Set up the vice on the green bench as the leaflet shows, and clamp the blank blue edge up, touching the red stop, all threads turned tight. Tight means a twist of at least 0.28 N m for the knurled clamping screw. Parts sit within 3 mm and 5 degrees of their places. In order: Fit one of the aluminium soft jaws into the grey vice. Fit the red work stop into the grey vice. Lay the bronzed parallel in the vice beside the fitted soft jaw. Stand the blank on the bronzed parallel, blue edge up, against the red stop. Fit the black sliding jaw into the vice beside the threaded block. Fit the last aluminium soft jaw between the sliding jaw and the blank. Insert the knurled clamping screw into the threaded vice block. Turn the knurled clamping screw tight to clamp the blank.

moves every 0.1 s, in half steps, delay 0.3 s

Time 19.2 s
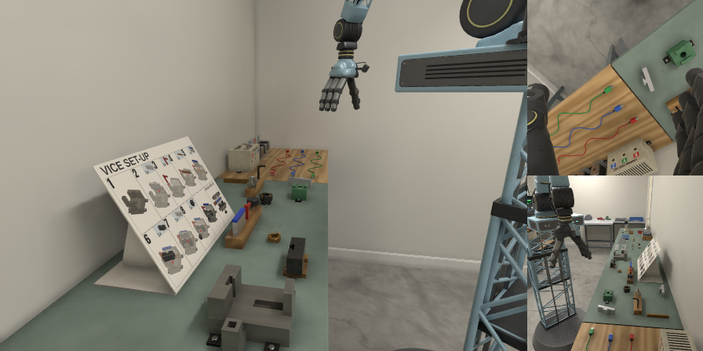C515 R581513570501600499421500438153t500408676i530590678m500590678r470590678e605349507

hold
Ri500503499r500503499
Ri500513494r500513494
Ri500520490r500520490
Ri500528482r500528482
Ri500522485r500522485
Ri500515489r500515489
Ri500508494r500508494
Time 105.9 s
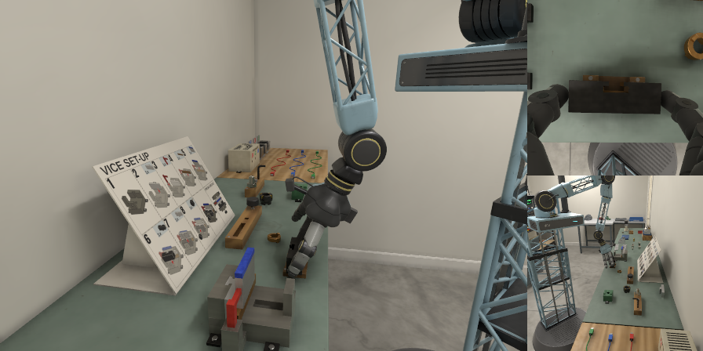C515 R522589412459591512520496598107t500432676i530625657m500562678r470624657e529412398

Rt500504500
Rt500504500
Rt500504500
Rt500505500i500499501m500490500
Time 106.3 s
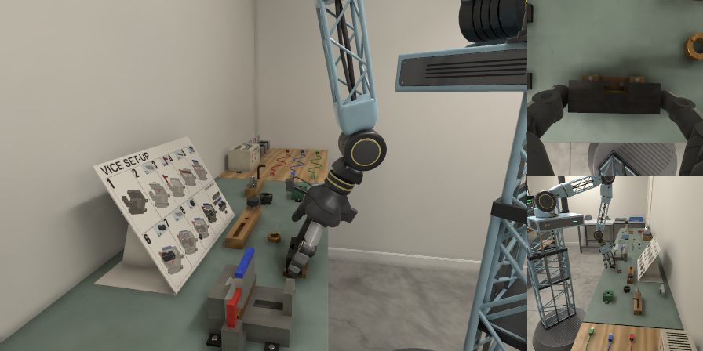C515 R522589412459591512520496598100t500437676i530625657m500560678r470624657e529412398

Rt500517500i500495504m500470497r500497503
Rt500530498i500493506m500452491r500493506
Rt500534496i500493506m500448488r500491507
R501498496508500500500t500536495i500492506m500447487r500492506
R499494494517502497500i500492506r500492506
R500490488525502495500i500492506r500492505e556490401
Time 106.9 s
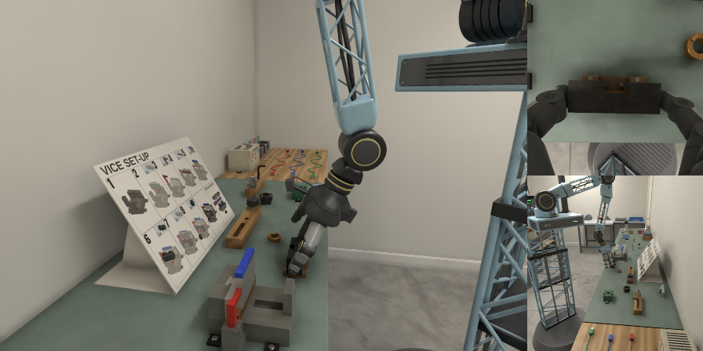C515 R522589412459591512520496598095t500439676i530619662m500557678r470619662e529412399

R499488485530500494500i500492505r500492505e568494391
R501488486530500494500i500492505r500492505e575500388
R501488486529500496500i500493504r500492505e574506394
R499488485529500496500i500492504r500492505e572512402
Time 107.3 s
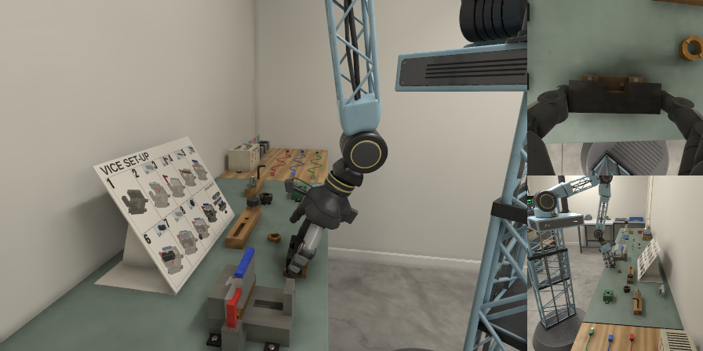C515 R522588411462589523520484597094t500440676i530611668m500557678r470610668e538410382

R499488485527500495500e565514419
R499490485525500497500i500494503m500447487e546514444
R498490487525500497500i500494503e522512470
R499488485527500495500e496514497
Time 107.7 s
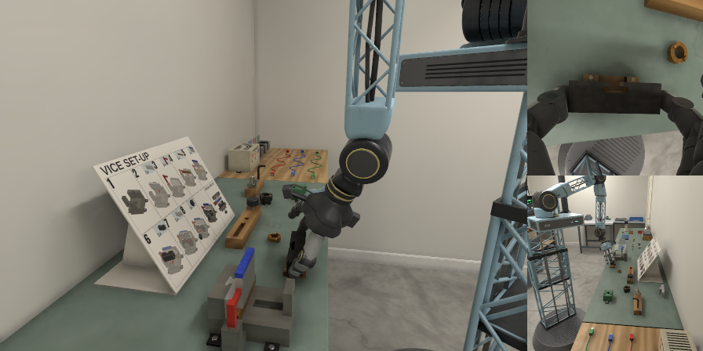C515 R521586409465584540519464591094t500440676i530602673m500557678r470601674e551413364

R499488484532500494500e477518516
R501482484532502494500
R501480486528502493500
R500480488521500496500
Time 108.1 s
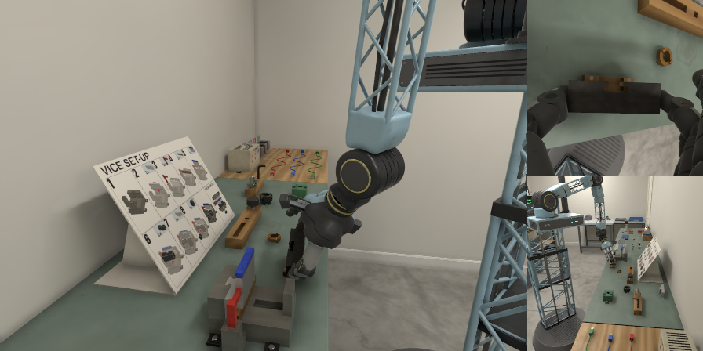C515 R521584406468574558517444581095t500438676i530595676m500556678r470599675e551417362

R502482492515500497500
R501476496m500450488
R500464498502500500500
R500450500
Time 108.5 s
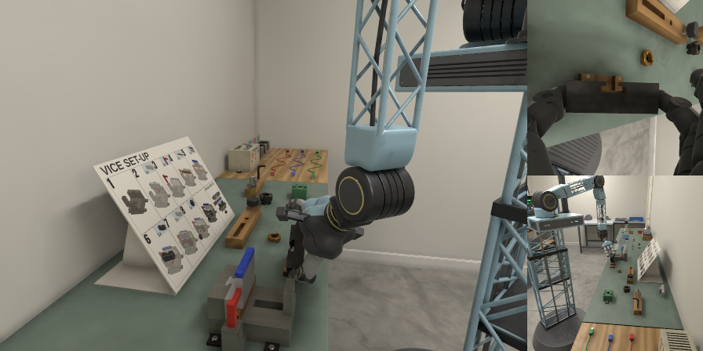C515 R521581404470566569515432571095t500437676i530595676m500555678r470599675e550420362

R502438498e514448511
R499430494e518442512
R498428487
R494438476
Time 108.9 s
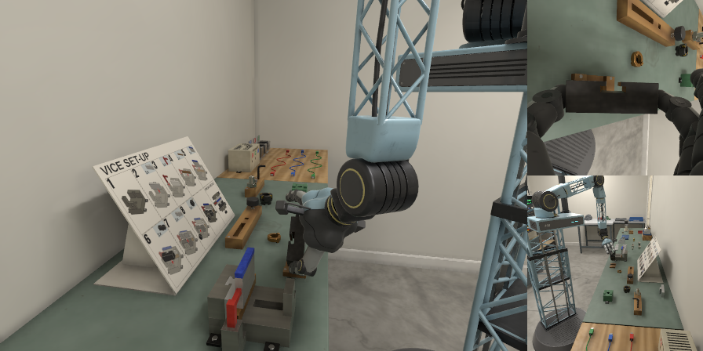C515 R520572403471565570515430570095t500437676i530595676m500555678r470599675e551412364

R490454467
R485472452
R479482439
R477490430e507512487
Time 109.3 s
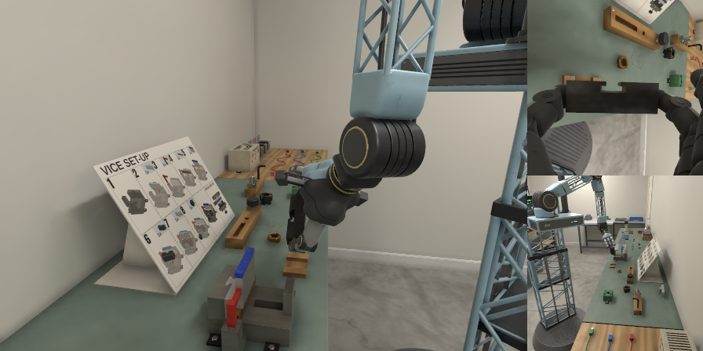C515 R519561400471565570515431570095t500437676i530595676m500555678r470599675e554401368

R477492428e507516483
R477492428e505518483
R475492428
R475496428498498502500
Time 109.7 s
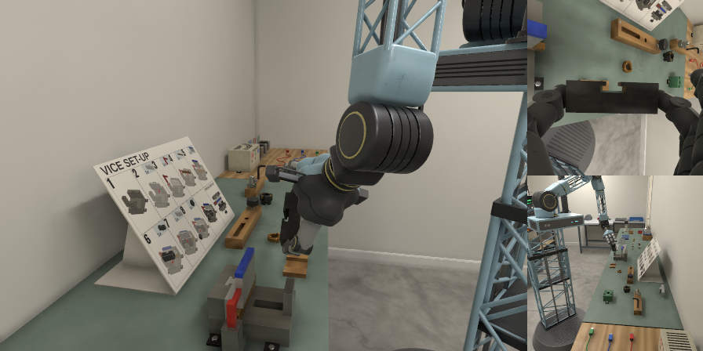C515 R514558385471564571515430570095t500437676i530595676m500555678r470599675e555403366

R477496430
R480496437
R483502444
R486516458e500536482
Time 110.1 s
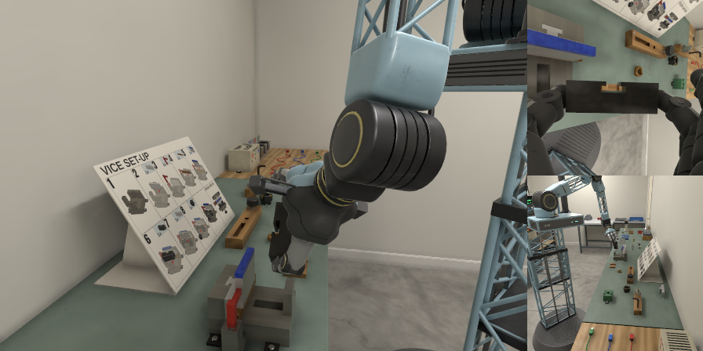C515 R509558371470565570515431570095t500437676i530595676m500555678r470599675e555408363

R491530472e500542480
R497542485e497544483
R500548492e495548485
R501542496e496540489
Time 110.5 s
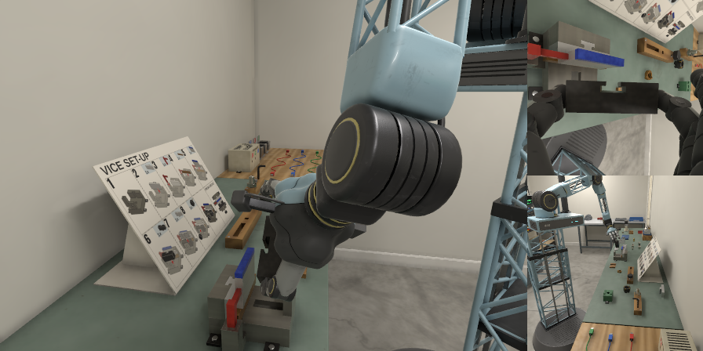C515 R505561361470565570515430570095t500437676i530595676m500555678r470599675e554415360

R500530498e498530491
R502512500e499514496
R502500500e500502498
Re498498502
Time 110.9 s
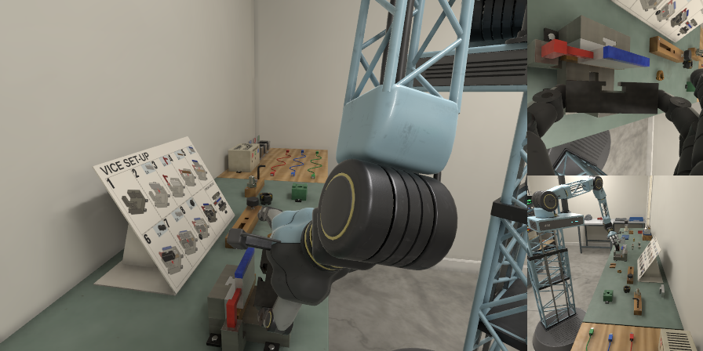C515 R505572359470564570515430570095t500437676i530595676m500554678r470599675e553425357

hold
hold
hold
hold
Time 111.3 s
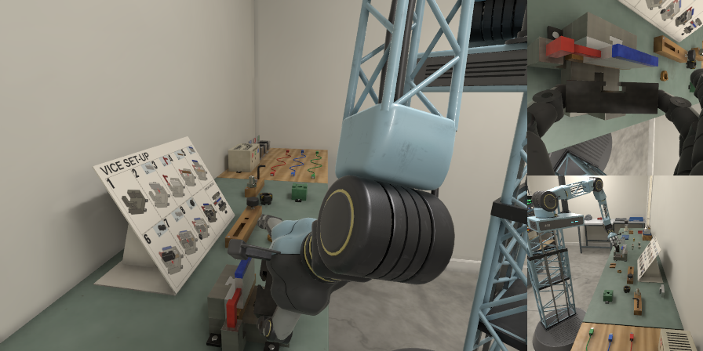C515 R505573359470565570515431570095t500437676i530595676m500555678r470599675e553425357

hold
R504492501
hold
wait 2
R496502499
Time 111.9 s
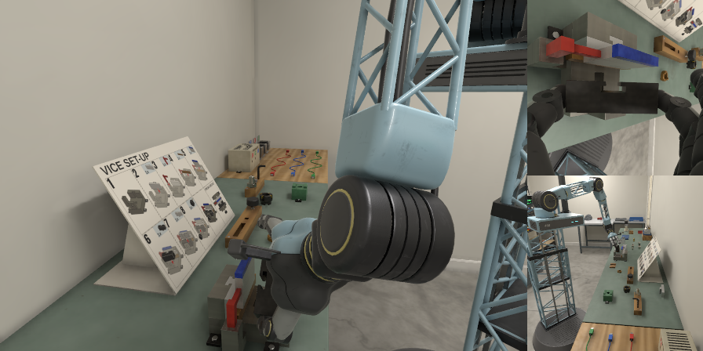C515 R505573359470565570515431571095t500437676i530595676m500555678r470599675e553425358

R494510501
R495514503496500501500e498508498
R501510504489500502500e500492502
R504504509481500504500e498470512
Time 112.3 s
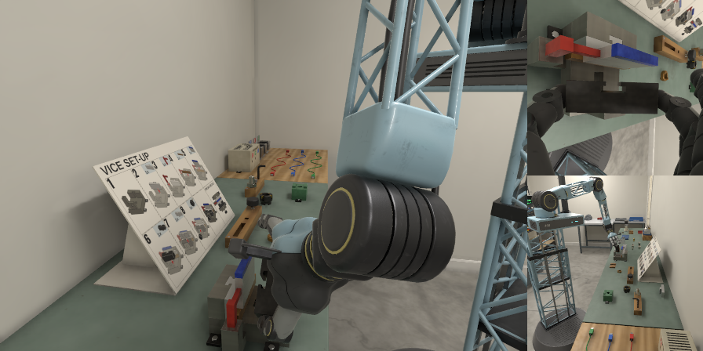C515 R504574359470565570515431571095t500437676i530595676m500555678r470599675e552426358

R505502515472500507500e496450522
R506502522466500506500e497442524
R506504522464500505500
R506504522466500506500
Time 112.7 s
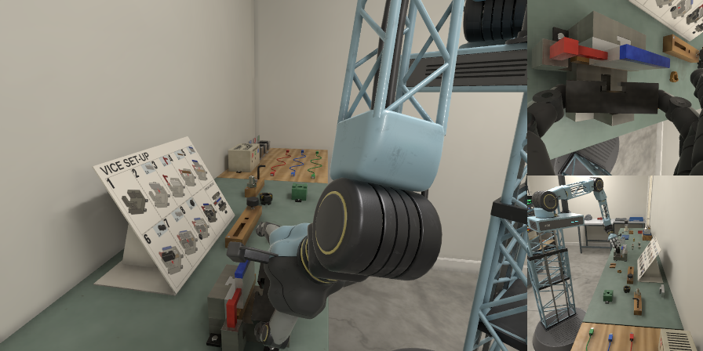C515 R504577360468571563517439577095t500437676i530595677m500555678r470599675e552421360

R506504520470500506500
R506504513477500504500
R504502509485500503500
R503498505494500501500
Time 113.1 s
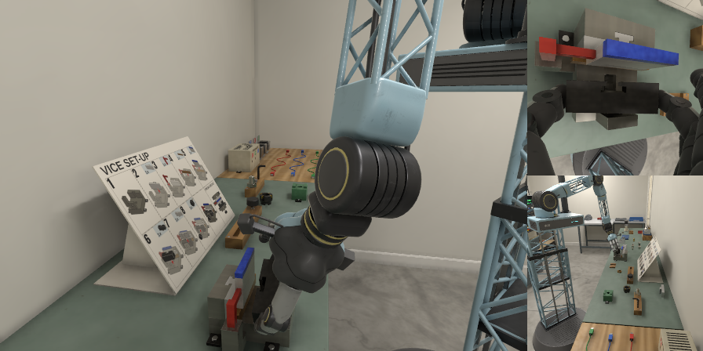C515 R505579364465583543519462590095t500437676i530595677m500555678r470599675e553410363

hold
R502496500
hold
R502498498500500500500
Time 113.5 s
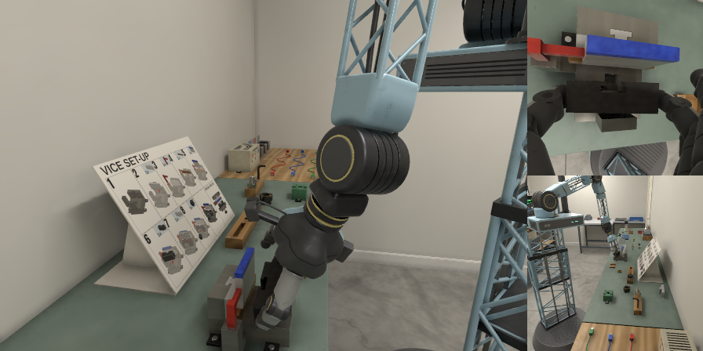C515 R505580365463587534520472594095t500437676i530595677m500555678r470599675e554408363

R504500499498500500500
R504504501496500499500
R504506503490500500500e495500505
R503508505483500503500e492496511
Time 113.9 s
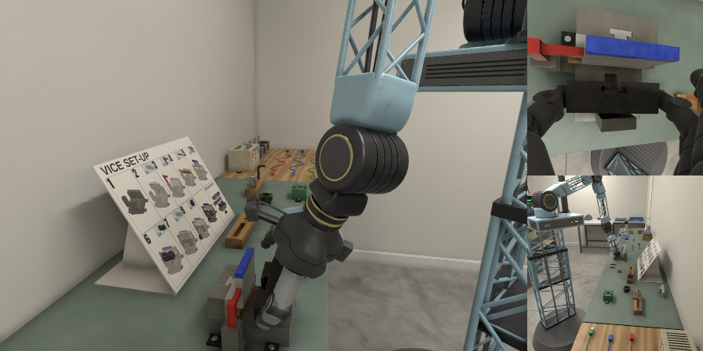C515 R505580366463587533520473594095t500438676i530595677m500555678r470599675e554408363

R502508509483500505500e497498506
R502508511483500503500e500500502
R502506509485500501500
R502506509487500502500e477502526
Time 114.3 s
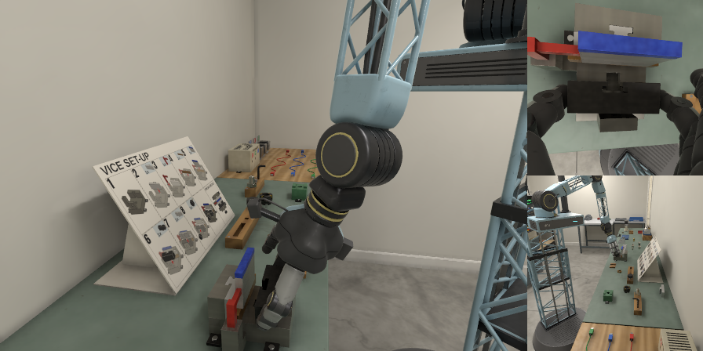C515 R506582366462589523521484597095t500439676i530595677m500556678r470599675e554407364

R503504507491500502500e482504519
hold
hold
hold
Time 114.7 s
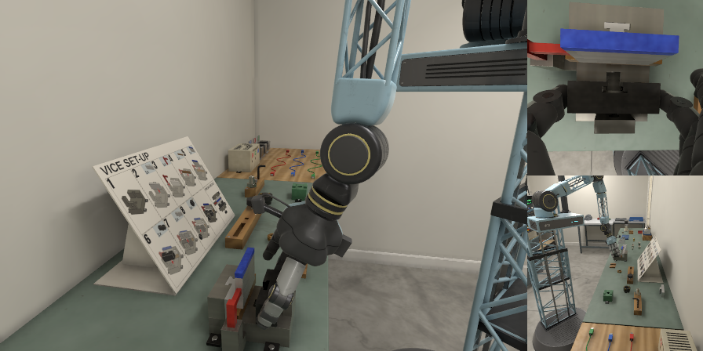C515 R506583367460591513521495598095t500438676i530595677m500556678r470599675e550406369

Rt500533497m500451489
R500508502t500517500m500475498
Rt500501500m500500501
Rt500499500
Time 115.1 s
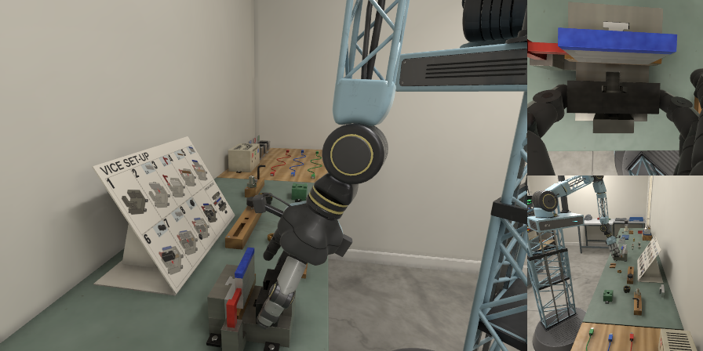C515 R506583367460591513521495598095t500438676i530595677m500556678r470599675e551406369

Rm500501500
Rt500499500
Rm500501499
Rt500495501i500504498m500505500r500503498
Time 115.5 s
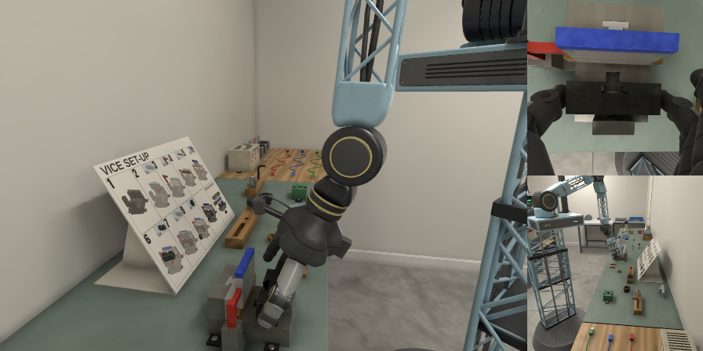C515 R506584367460591513521495598100t500436676i530595677m500558679r470599675e550407369

Rt500490501i500516491m500510500r500514491
Rt500488500i500517491m500510500r500516490
Rt500493500i500516490r500516489
Ri500515489r500514490
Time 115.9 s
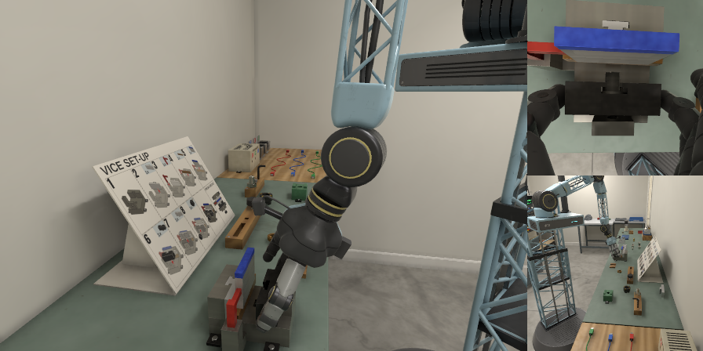C515 R506584368460591513521495598108t500431676i530599674m500563679r470602673e550407369

Rt500501500i500512490r500510492
R500500500i500510492r500507494
R500502500t500503499
Rt500503499
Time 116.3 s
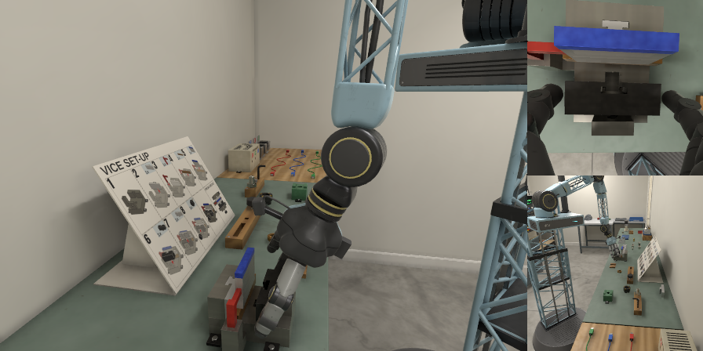C515 R506584368460591513521495598121t500424677i530621660m500569679r470622659e550407369

R500500500r500501499
hold
hold
R502466500t500499500m500502499
R502430500e536436503
